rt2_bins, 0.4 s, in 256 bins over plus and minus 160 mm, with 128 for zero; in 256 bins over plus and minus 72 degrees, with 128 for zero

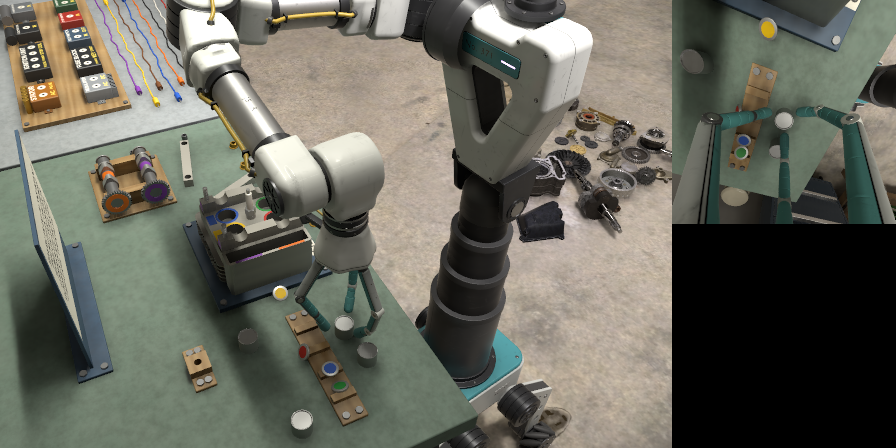R 405 89 29, 0 0 -100, -94 34 0, 43, tips 0 -28 199, 24 14 200, -23 15 199. Camera 760 571 777, -42 -60 -68, -82 57 0

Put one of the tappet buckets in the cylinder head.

0 128 128 127 128 128 128 194 128 128 128 126 127 128 128 127 128
